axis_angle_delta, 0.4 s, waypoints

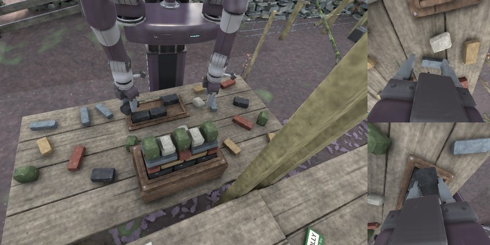R 290 -244 889, 0 0 -100, -73 -68 0, 45. L 291 136 883, -1 -1 -100, -97 23 0, 68. Base. Camera 878 -183 1513, -58 20 -79, 23 97 8

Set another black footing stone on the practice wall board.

right position: -4.3 8.5 -0.2; rotation: 0.01 0.00 -1.00 25.4; gripper: 3.6
left position: -0.1 15.0 -0.6; rotation: 0.01 0.00 -1.00 11.8
base: 0.0 0.0 0.0
